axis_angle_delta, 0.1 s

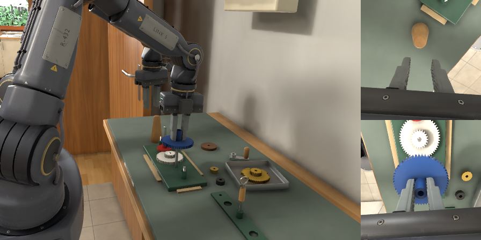R 444 -32 1009, -5 0 -100, 100 -8 -5, 17. L 453 228 1027, 0 0 -100, -93 -37 0, 32. Base. Camera 106 -772 1330, 40 86 -32, 91 -40 5

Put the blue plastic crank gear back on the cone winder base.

right position: 0.1 0.0 -0.5; rotation: 0.07 -1.00 0.00 0.7; gripper: 1.2
left position: 0.0 0.0 0.0; rotation: 0.94 0.33 -0.02 0.1
base: 0.0 0.0 0.0
